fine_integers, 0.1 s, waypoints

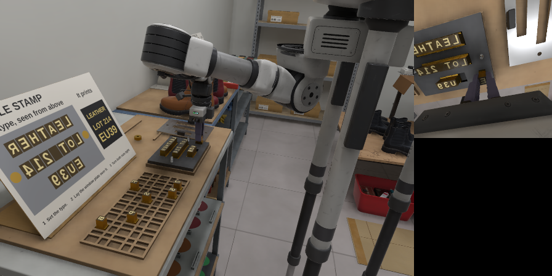R 533 -128 63, 0 1 -100, 1 -100 -1, 15. Base. Camera 264 805 502, 23 -88 -42, -96 -28 6
53292,-12820,6263,-31350,-214,20,1519,0,0,0

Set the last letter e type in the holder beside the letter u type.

53292,-12820,6063,-31352,-209,9,20,2,-38,-1
